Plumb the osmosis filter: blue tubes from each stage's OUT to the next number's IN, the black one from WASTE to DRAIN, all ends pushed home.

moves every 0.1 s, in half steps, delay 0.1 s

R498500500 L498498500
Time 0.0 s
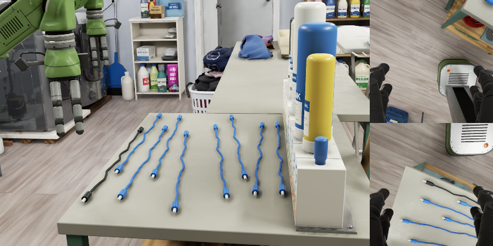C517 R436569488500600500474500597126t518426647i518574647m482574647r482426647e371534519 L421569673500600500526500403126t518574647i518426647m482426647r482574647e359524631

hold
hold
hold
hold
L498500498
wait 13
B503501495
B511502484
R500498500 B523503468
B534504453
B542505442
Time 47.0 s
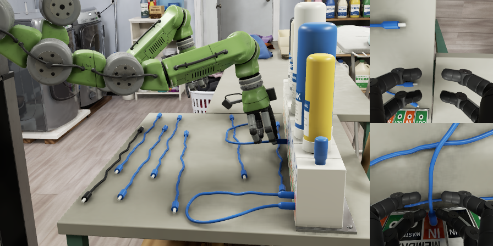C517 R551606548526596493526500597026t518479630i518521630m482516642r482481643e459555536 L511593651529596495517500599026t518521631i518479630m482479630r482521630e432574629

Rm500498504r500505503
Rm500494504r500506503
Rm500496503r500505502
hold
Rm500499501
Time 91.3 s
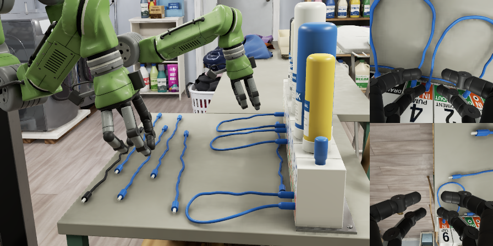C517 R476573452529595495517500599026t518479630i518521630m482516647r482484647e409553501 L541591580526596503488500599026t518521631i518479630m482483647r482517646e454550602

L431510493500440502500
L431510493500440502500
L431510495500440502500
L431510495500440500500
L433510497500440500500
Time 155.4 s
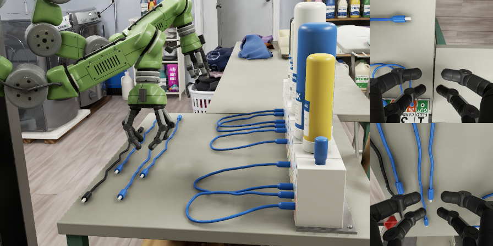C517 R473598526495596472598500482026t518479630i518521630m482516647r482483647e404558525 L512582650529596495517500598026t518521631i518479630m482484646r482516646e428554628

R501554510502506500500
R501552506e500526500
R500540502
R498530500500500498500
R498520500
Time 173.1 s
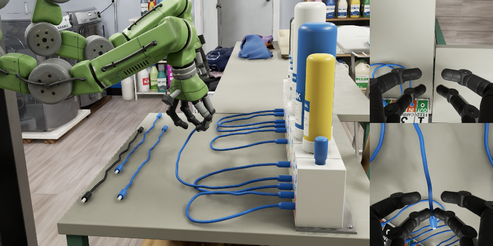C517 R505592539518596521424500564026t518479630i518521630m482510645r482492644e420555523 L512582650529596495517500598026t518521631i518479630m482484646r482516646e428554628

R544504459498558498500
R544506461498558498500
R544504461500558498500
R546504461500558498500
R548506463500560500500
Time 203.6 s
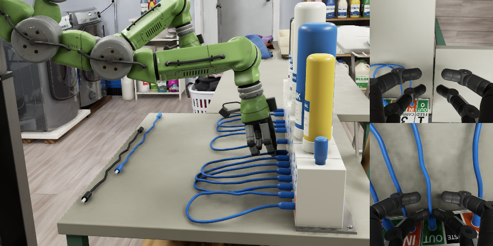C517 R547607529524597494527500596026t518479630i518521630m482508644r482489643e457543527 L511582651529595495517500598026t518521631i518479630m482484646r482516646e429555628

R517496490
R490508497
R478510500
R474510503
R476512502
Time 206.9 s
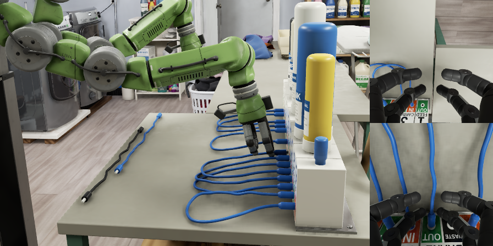C517 R545606528527596496516500599027t518479630i518521630m482516646r482483647e451549525 L512582650529596495517500598026t518521631i518479630m482484646r482516646e429555628

Rm500490499r500509500
Rm500477489r500523489
Rm500479489
hold
Rm500485491r500517490
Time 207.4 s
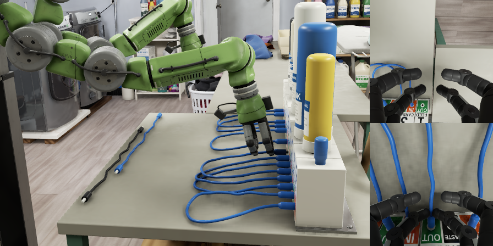C517 R545606528527596496517500599027t518478630i518521630m482508644r482490644e451549526 L512582650529596495517500598026t518521631i518479630m482484646r482516646e429555628

hold
hold
hold
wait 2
R504498496
R511498493
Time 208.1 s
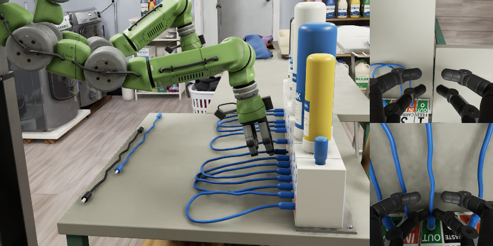C517 R545606528527596496517500599026t518479630i518521630m482509643r482490644e451549526 L512582650529596495517500598026t518521631i518479630m482484646r482516646e428555628

R519496492m500480488r500524486
R527494491m500477486
R531492491
R535490488
hold
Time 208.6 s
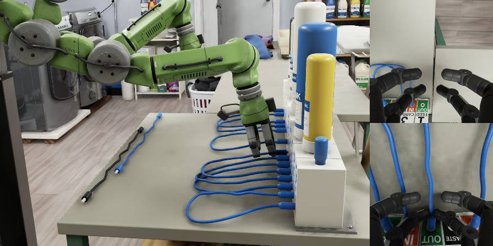C517 R547607528525597496517500599026t518479630i518521630m482509642r482491643e455546525 L511582650529595495517500598026t518521631i518479630m482484646r482516646e429555628

hold
R518494494
R510494495
R504494496
R498494498
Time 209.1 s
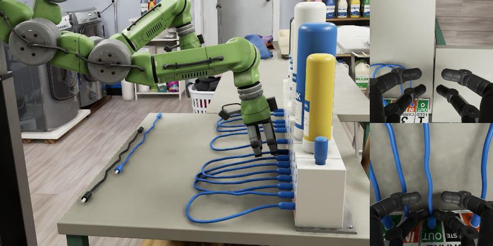C517 R548607528526596496517500599026t518479630i518521630m482509642r482491643e455546525 L511582650529595495517500598026t518521631i518479630m482484646r482516646e429555628

hold
R502494498
hold
hold
Rm500497498r500505497
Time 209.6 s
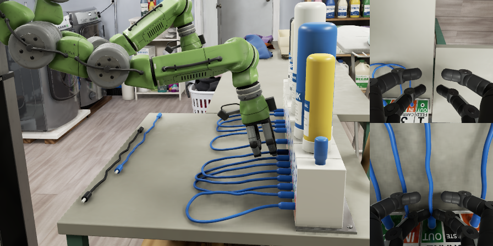C517 R547607528526596496517500599026t518479630i518521630m482509642r482491643e453547525 L512582650529596495517500598026t518521631i518479630m482484646r482516646e429555628

Rm500516500r500487498
Rm500515499r500488497
Rm500517500r500487498
R496500498m500503503r500497503
Rm500496504r500503504
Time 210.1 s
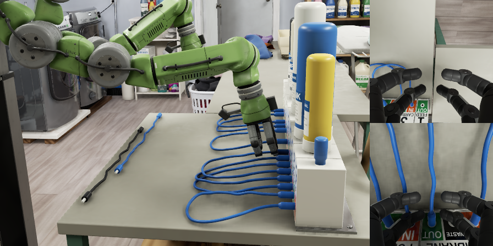C517 R548606528527596496516500599026t518479630i518521630m482522642r482480640e454547525 L512582650529596495517500598026t518521631i518479630m482484646r482516646e429555628

Rm500492504r500506504
Rr500504503
Rm500496501
hold
hold
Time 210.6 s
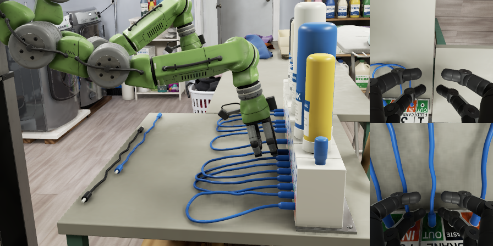C517 R548606528527596496517500599026t518479630i518521630m482517647r482483646e453547525 L512582650529596495517500598026t518521631i518479630m482484646r482516646e429555628

hold
R492484501 L499500488500494500500
R482468500 L502502476500484500500
R465450490 L502506456500470500500
R447436473 L502510439500456500500
R430446445 L499514430500446500500
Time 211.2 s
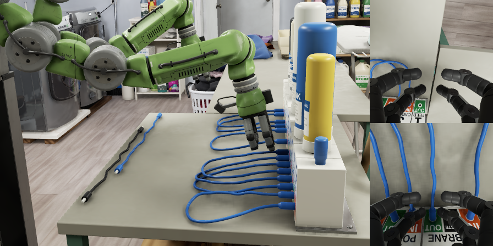C517 R544600527527596496516500599026t518479630i518521630m482517647r482483646e450549525 L513583645529596498505500600026t518521631i518479630m482484646r482516646e427555626

R419466420 L495514428500442500500
R416478408 L487516433500442500500
R418480404498500500500 L480518442500442500500
R418482404 L469518451498440500500
R418484406 L456520462498440500500
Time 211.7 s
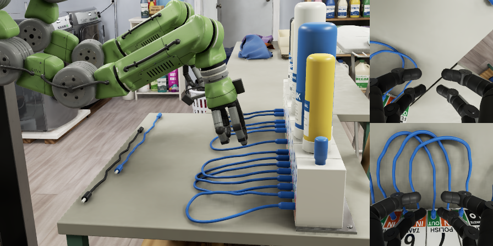C517 R524590507528596496516500599026t518479630i518521630m482516647r482483646e434557517 L511588628526596514454500589026t518521631i518479630m482484646r482516646e423556618

R418482406 L443520474498440500500
R416482406 L430520485498440502500e462506498
R416482404500502500500 L413520499498440502500e452512503
R418484404 L403522510498442500500e436512506
R418482406e478496486 L400520520500450500500e427504510
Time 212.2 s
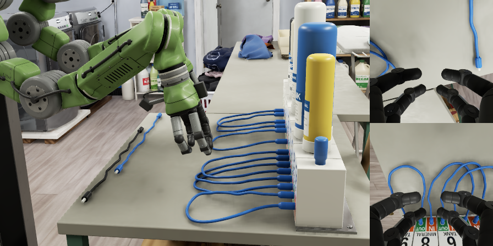C517 R502586482529596496517499599026t518479630i518521630m482516647r482483646e419560509 L494593622514596524414500550026t518521631i518479630m482484646r482516646e412556617

R418482408 L406520526498458502500e431506509
R423484411e484498486 L430512523498470502500e450504507
R432486421498500500500 L455508517500482502500
R452490443 L479504508500492502500
R470494467
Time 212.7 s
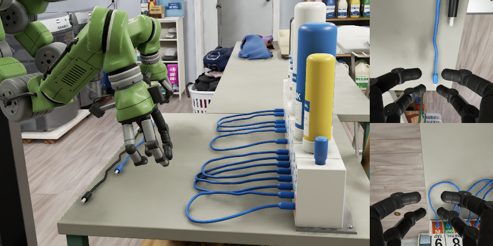C517 R482581458529595495517500599026t518479630i518521630m482516647r482483646e411559502 L473597627506596527402501519026t518521631i518479630m482484646r482516646e395557619

R484496486
R494498497 L498500502
Re496482504
Re496482504
hold
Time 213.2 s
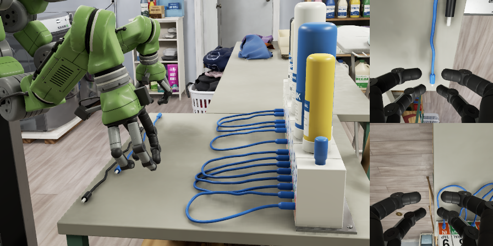C517 R478581453529596495517500599026t518479630i518521630m482516647r482483646e409558501 L472598627505596527402500518026t518521631i518479630m482484646r482516646e395557619

hold
hold
hold
R500498502 L498500502
L498500504
hold
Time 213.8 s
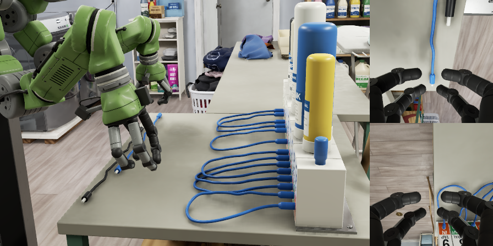C517 R478581453529596495517500599026t518479630i518521630m482516647r482483646e409557501 L472598627505596527402500518026t518521631i518479630m482484646r482516646e395557619

R498498502
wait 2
L499508506502498500500
L497522512504498500500
L498542518506498499500
L498556522506498497500
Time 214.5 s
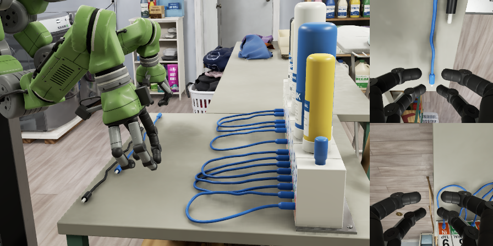C517 R478581453529596495517500599026t518479630i518521630m482516647r482483646e409557501 L472600629505596529401500517026t518521631i518479630m482484646r482516646e395558619

L500554516
L499544506502500498500
L498532502
L498522500
L498510500500500500500
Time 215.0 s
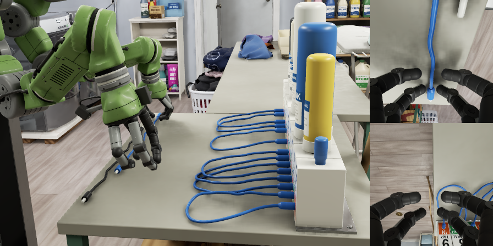C517 R478581453529596495517500599026t518479630i518521630m482516647r482483646e409557501 L472613632505595532401500516026t518521631i518479630m482484646r482516646e393564619

Lm500499501
Lr500499501
Lm500498502r500499502
Lm500509500r500491501
Lm500521490r500475488
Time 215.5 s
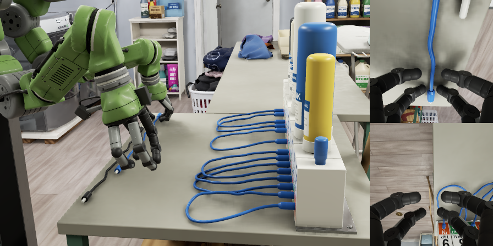C517 R478581453529596495517500599026t518479630i518521630m482516647r482483646e409557501 L472613632505594532401500516026t518521631i518479630m482484647r482516647e393564619

hold
Lr500481488
Lm500516492r500481489
Lr500480489
Lm500517492r500479488
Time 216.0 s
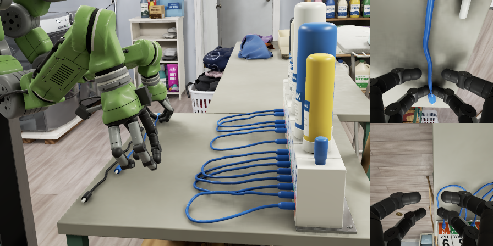C517 R478581453529596495517500599026t518479630i518521630m482516647r482483646e409557501 L472614632505595532401500516026t518521631i518479630m482491644r482509644e393564619

hold
Lm500518491r500478487
hold
hold
L498488500500502500500
L500468500500506500500
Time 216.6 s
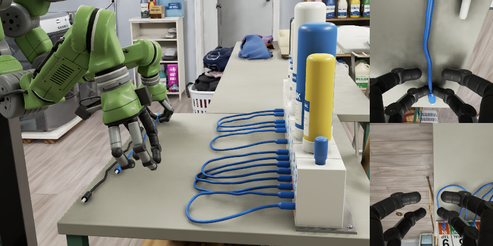C517 R478581453529596495517500599026t518479630i518521630m482516647r482483646e409557501 L472614632505595532401500516026t518521631i518479630m482491644r482508644e393564619

L508438497500512500500
L521420492498518500500r500477486
L535442486498518500500
L525478491500510500500
hold
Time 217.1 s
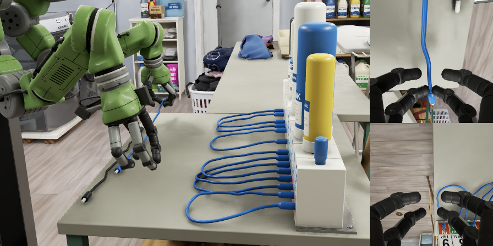C517 R478581453529596495517500599026t518479630i518521630m482516647r482483646e409557501 L478599630509595531404500529026t518521631i518479630m482491644r482508644e397560619

hold
hold
L527492491500510500500
L562486480498522500500
L590490473498530500500r500476486
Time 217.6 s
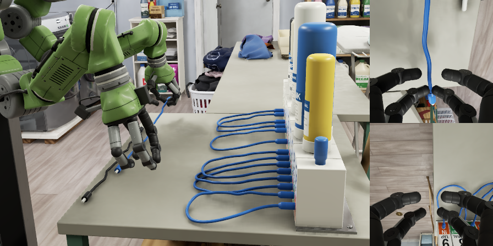C517 R478580453529596495517500599026t518479630i518521630m482516647r482483646e409557501 L482599628511595530406500534026t518521631i518479630m482491644r482508644e400560619

L604500473498536500500
L609504481498546500500
L608502493498554500500
L599500508498558498500
L590500517498560498500
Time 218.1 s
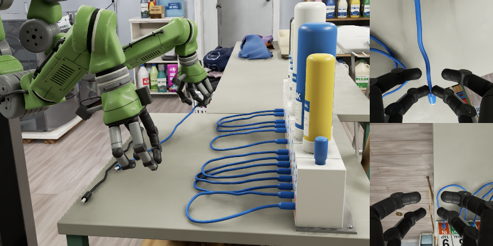C517 R478581453529596495517500599026t518479630i518521630m482516647r482483646e409557501 L511599623519596522427499568026t518521631i518479630m482491644r482508644e423561616

L581502524498560500500
L577502528498560500500
L576502532498560498500
L574502535500560498500
L576504534500560498500
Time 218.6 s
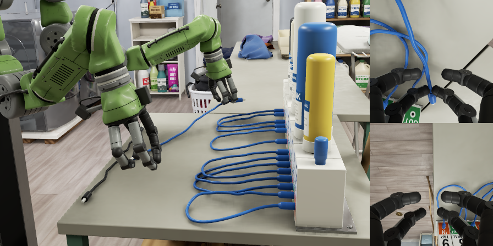C517 R478581453529596495517500599026t518479630i518521630m482516647r482483646e409557501 L533600630527596507475500597026t518521631i518479630m482491644r482508644e441560620

L576508532500558498500
L571522523500550498500
L561532510500542498500
L546528501500526498500
L532516497500512498500
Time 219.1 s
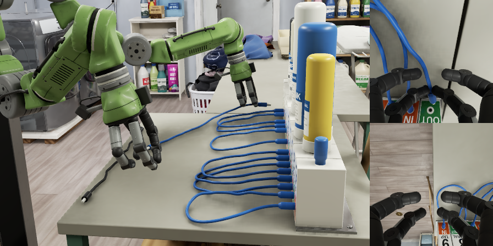C517 R478581453529596495517500599026t518479630i518521630m482516647r482483646e409557501 L553605635526596494520501598026t518521631i518479630m482491644r482508644e459553627

L514506497
L502500498502502498500
hold
L498498500500500500500
hold
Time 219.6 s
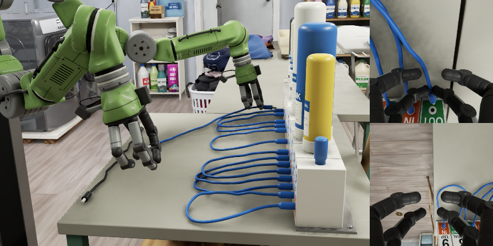C517 R478581453529596495517500599026t518479630i518521630m482516647r482483646e409557502 L556607634527596494524500597026t518521631i518479630m482491644r482508644e462551627

hold
L500498500500502498500
L502496502500504496500
L506496501499506494500
L510496501497510492500
